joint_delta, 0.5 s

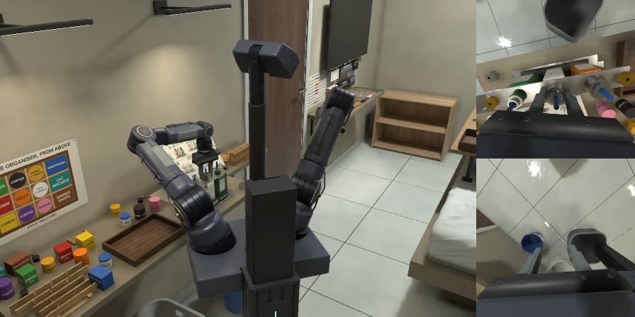R joints 34 15 8 95 -22 63 70, 402 -440 196, 0 0 -100, -100 -4 0, 55. L joints 18 55 60 91 -63 82 -98, 489 84 157, 0 0 -100, -40 92 0, 36. Torso joints 580. Base. Camera -1138 338 982, 88 -22 -41, -25 -97 -2

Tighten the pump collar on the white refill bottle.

R500500500501500499500500 L517525538500473527230490 B500500500
